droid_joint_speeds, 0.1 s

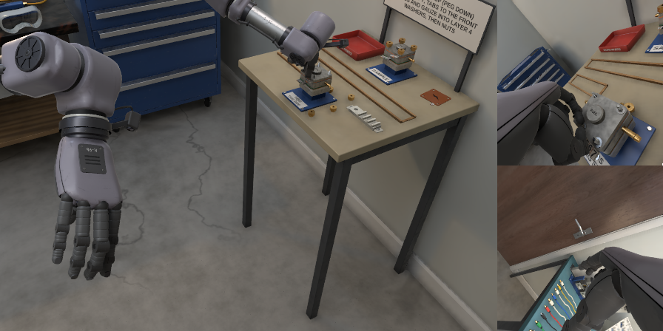R joints -17 26 135 159 94 -157, 339 -368 292, -13 -48 -87, 90 -42 10, 96, tips 15 -12 123, 26 105 124, 5 106 125, -16 106 122, -40 102 103. L joints -6 20 74 -11 -92 129, 258 532 82, -1 3 -100, 63 -78 -3, 0, tips 16 -35 108, 22 -55 110, 5 -44 68, -11 -41 61, -27 -38 55. Torso joints 734. Base. Camera 730 -609 797, -37 65 -66, 85 52 3

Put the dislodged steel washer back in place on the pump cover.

[0.00, 0.00, 0.00, 0.00, 0.00, 0.00, 0.00, 0.000, 0.000, 0.000, 0.000, 0.000, 0.000, 0.000, 0.000, 0.000, 0.000, 0.000, 0.000, 0.000, 0.000, 0.000, -0.01, 0.01, 0.04, 0.01, -0.03, -0.01, 1.00, 0.000, 0.000, 0.000, 0.000, 0.000, 0.000, 0.000, 0.000, 0.000, 0.000, 0.000, 0.000, 0.000, 0.000, 0.000, 0.001, 0.000, 0.000, 0.00]
